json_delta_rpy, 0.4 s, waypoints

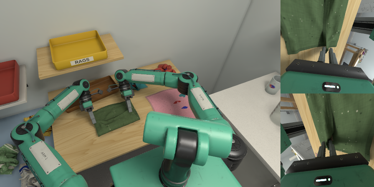R 565 -49 39, -66 6 -75, 75 -1 -67, 13. L 569 166 39, -67 -5 -74, -74 0 67, 13. Base. Camera -68 157 921, 61 -27 -74, -39 -92 1

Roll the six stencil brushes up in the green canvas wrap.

{"right": {"position": {"x": 21.4, "y": -3.4, "z": 8.4}, "rotation": {"roll": -0.1, "pitch": -9.2, "yaw": 0.1}}, "left": {"position": {"x": 15.5, "y": -3.9, "z": 6.8}, "rotation": {"roll": -0.1, "pitch": -9.7, "yaw": -0.1}}}
